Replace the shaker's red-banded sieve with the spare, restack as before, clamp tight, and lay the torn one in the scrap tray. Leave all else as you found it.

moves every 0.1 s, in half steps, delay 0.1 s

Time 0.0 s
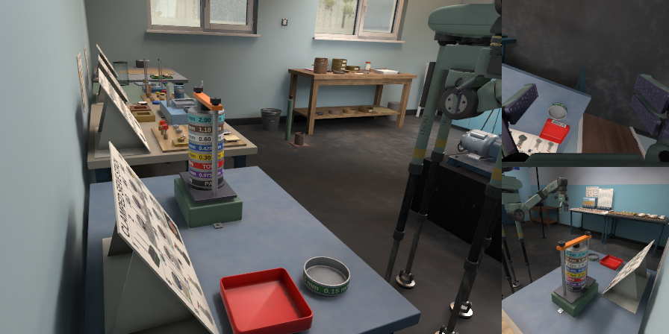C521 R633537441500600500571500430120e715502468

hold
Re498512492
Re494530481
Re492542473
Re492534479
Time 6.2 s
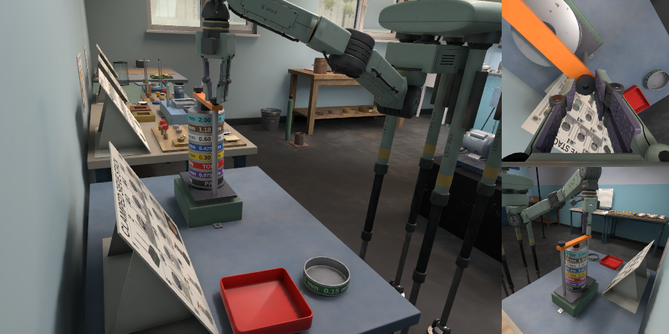C521 R479536473500600500599500483026e563507481

R500502500500384500500
R500502500500388500500
R502502499500386500500
R502502499500388500500
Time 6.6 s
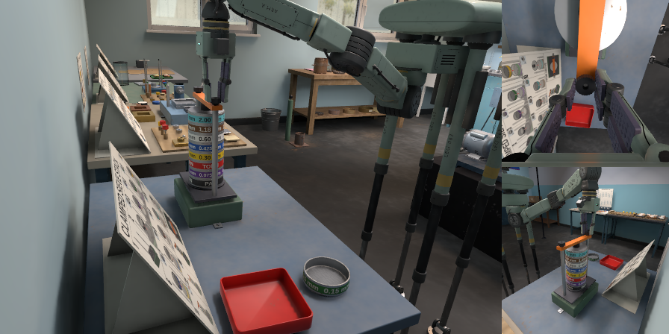C521 R479536473500600500578500562026e563506481

R500502500500386500500e505488503
R500502500500384500500
R500502500500384500500
R500502500500388500500
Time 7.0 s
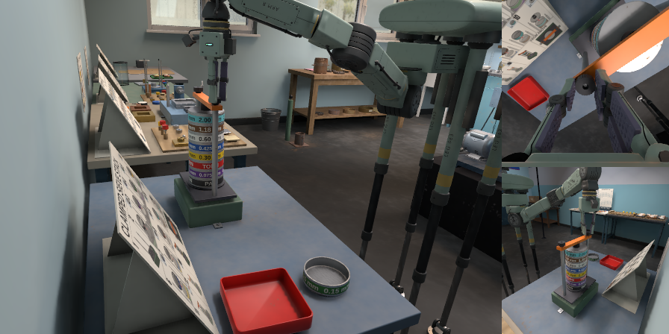C521 R479536473500600500505500600026e564503482

R500502500500388500500
R500502500500386500500
R500502500500386500500
R500502500500386500500
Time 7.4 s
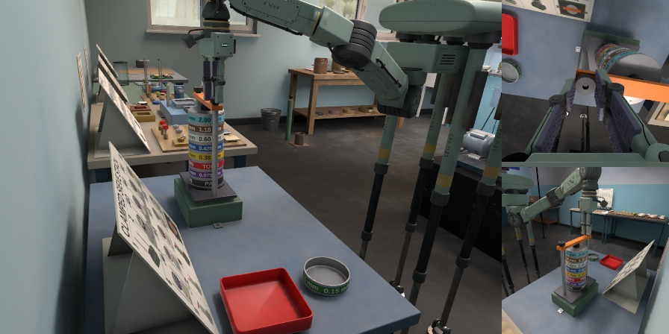C521 R479536473500600500430500571026e565502482

R500502500500388500500
R500502500500386500500
R500502500500386500500
R500502500500384500500
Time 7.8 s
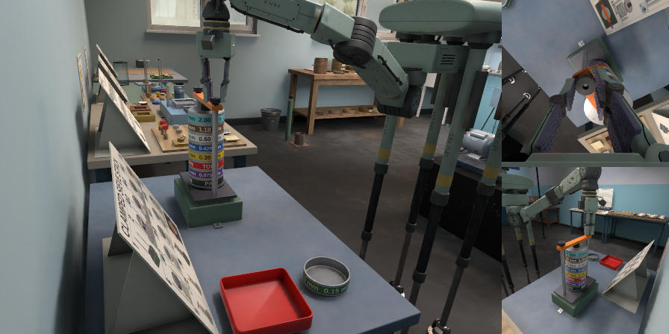C521 R479536473500600500400500506026e565501483

R500502500500388500500
R500502500500390500500
R500502500500386500500
R500502500500388500500
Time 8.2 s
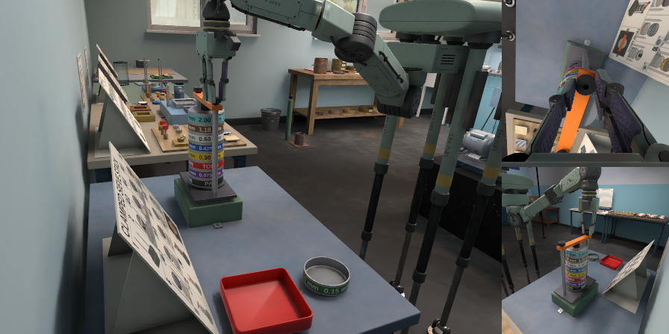C521 R479536473500600500436500423026e566498484

R500502500500400500530
R500502500500480500500e500494506
R500502500500564500500
R500500500500606500500
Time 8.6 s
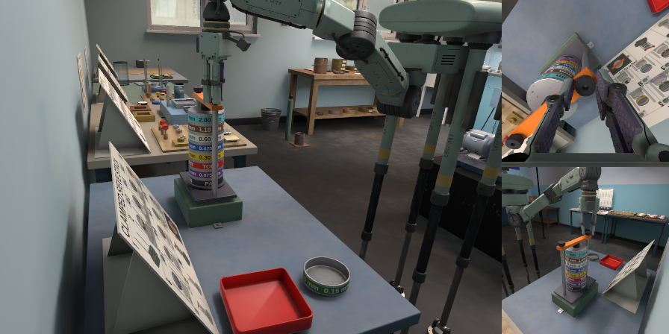C521 R479536473500600500460500409034e566497485

R500500500500612500500
R500500500500614500500
R500500500500614500500
R500500500500612500500
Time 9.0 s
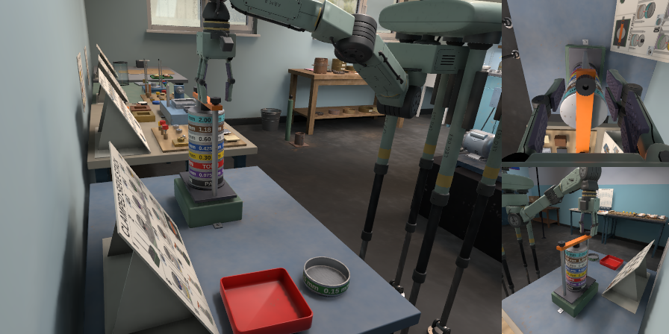C521 R479536473500600501402500478056e565500483

R499500498498614501500
R500500500498612501500
R500500500500612500500
R500500500499614498500
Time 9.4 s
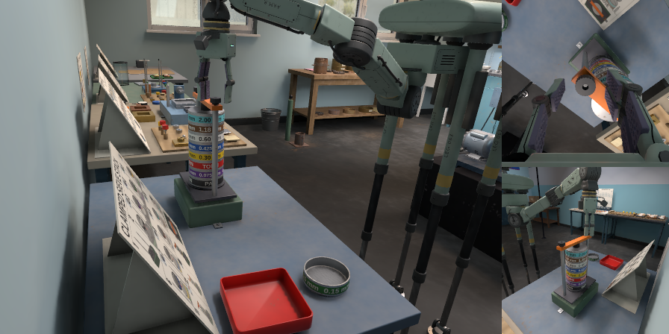C521 R479536473500600500413500549056e565501482

R500500500500614500500
R500500500500612500500
R500500500500612500500
R498500501500614500500
